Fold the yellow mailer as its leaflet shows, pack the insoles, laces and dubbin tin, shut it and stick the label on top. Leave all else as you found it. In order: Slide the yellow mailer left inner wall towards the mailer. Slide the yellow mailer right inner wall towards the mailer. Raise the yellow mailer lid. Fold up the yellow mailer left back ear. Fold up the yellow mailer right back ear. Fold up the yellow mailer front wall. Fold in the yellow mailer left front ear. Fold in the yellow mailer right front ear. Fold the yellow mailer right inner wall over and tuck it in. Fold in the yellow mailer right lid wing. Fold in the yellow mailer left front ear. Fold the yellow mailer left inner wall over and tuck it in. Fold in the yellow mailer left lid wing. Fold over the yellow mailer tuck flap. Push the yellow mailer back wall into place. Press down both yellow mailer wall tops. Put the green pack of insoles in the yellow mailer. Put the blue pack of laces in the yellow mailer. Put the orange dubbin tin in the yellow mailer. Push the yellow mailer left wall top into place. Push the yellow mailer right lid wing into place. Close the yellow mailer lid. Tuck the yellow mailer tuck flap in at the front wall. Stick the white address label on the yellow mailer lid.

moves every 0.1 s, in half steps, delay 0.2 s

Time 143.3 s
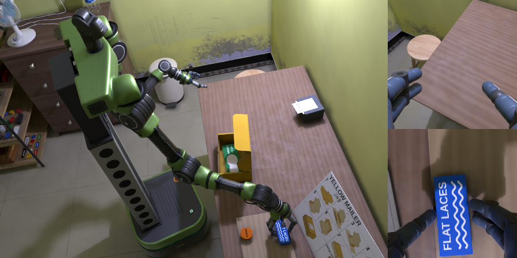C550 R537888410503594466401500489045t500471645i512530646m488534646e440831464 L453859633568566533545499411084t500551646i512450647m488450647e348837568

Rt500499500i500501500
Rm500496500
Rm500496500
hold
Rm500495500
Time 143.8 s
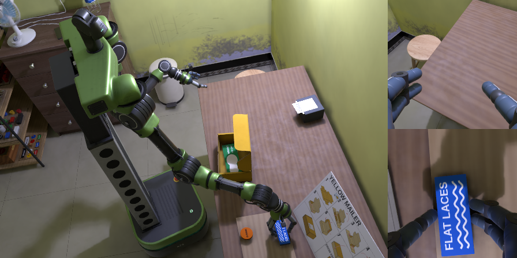C550 R537888410503594466401500489044t500470646i512531646m488532646e440831464 L453859633568566533545499411084t500551646i512450647m488450647e348837568

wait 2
Rt500501500m500500501
Rt500507498i500495499m500496499
Rt500513496i500491498m500491498
Rt500515495i500488497m500487497
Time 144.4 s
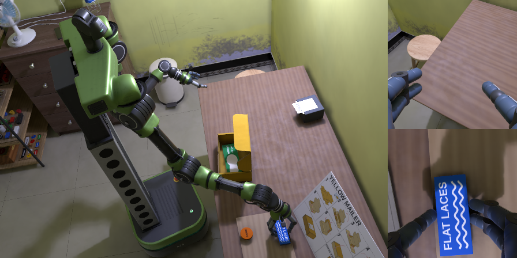C550 R537888410504594466401500489044t500470646i512531646m488531647e440831464 L453859633568566533545499411084t500551646i512450647m488450647e348837568

R498496501i500489498
R498474501t500513497i500488498m500486497
R497444504498498501500t500512497i500489498
R502418520490482508500
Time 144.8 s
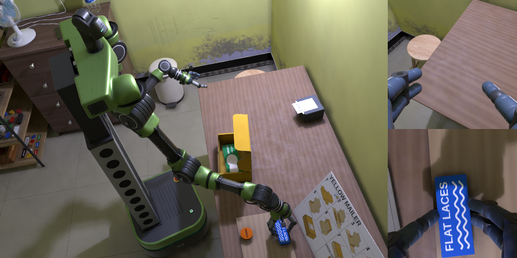C550 R537887410504594466401500489038t500474644i512528646m488530646e439831464 L453859633568566533545499411084t500551646i512450647m488450647e348837568

R505404541477462517500t500513497i500493499m500485497
R510398568464438525500
R514398586452422529500
R514398600446414530500
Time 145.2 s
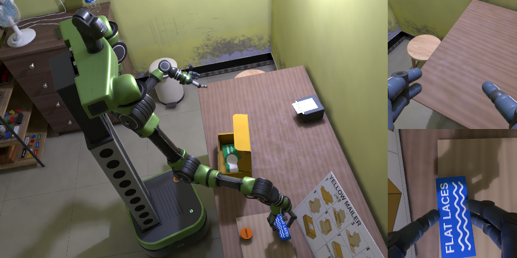C550 R538874414503591459403493476037t500475644i512526646m488531647e440831467 L453859633568566533545499411084t500551646i512450647m488450647e348837568

R517400608443410529500
R517402612441410526500
R518406618440410524500t500512497m500484496
R517412625438410521500
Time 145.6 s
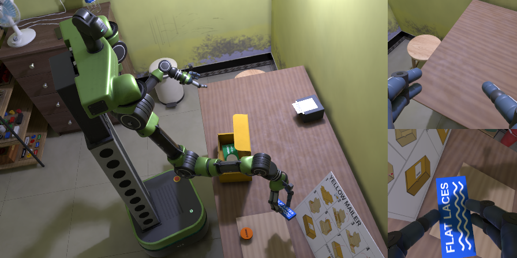C550 R541856431517575436430463439037t500475644i512526646m488531647e438832474 L453859633568566533545499411084t500551646i512450647m488450647e348837568

R516414631436410517500
R511420638437412514500
R504426642438414512500
R499432647439416509500
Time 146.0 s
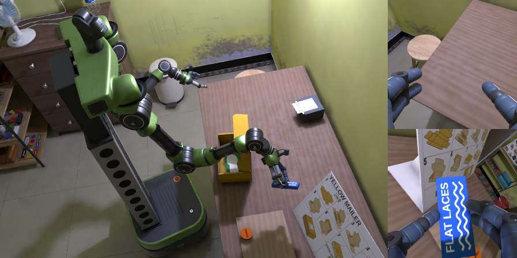C550 R545840452547552429474431432037t500475645i512526646m488531647e434834481 L453859633568566533545499411084t500551646i512450647m488450647e348837568

R493438648438418507500
R485444650437418506500
R478450650437420503500
R468456648437422503500
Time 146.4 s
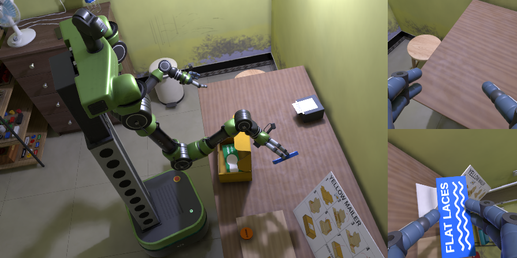C550 R546828478578531445507409458037t500475645i512526646m488531647e428836486 L453859633568566533545499411084t500551646i512450647m488450647e348837568

R461460648436424501500
R452466648436424501500t500509497i500495498m500486496
R442472647434424500500t500507499i500497499m500487497
R433476643433424499500t500509498i500495499m500486497
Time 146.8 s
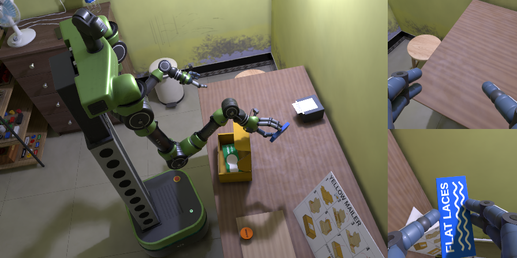C550 R541820505596518478519402502037t500475645i512526646m488531647e421837489 L452859633568566533545498411084t500551646i512450647m488450647e348837568

R423484637430426498500t500511497m500485496
R413490631428426499500t500513497i500494499m500485496
R402496624425424501500
R393504612423424502500t500511497i500495499m500486496
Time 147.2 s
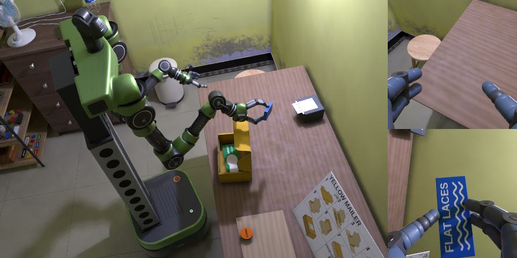C550 R529817531597516516507412548037t500474645i512525646m488530647e415838489 L452859633568566533545498411084t500551646i512450647m488450647e348837568

R385512598421424503500t500512496i500493498m500484495
R383522577418426505500
R383528556416428506500m500485496
R387538531413430508500i500494499
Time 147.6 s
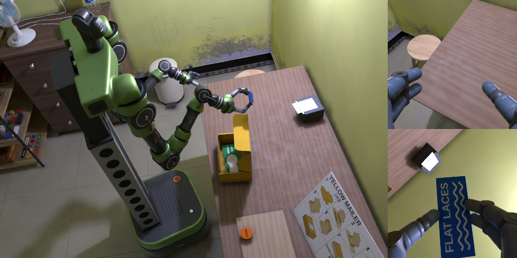C550 R510818552582533547478443579037t500474645i512525646m488530646e411839488 L452859633568566533545498411084t500551646i512450647m488450647e348837568

R395548508412430510500
R406558479411434513500
R417564454410436516500
R431570429410438518500t500510498i500496499m500487497
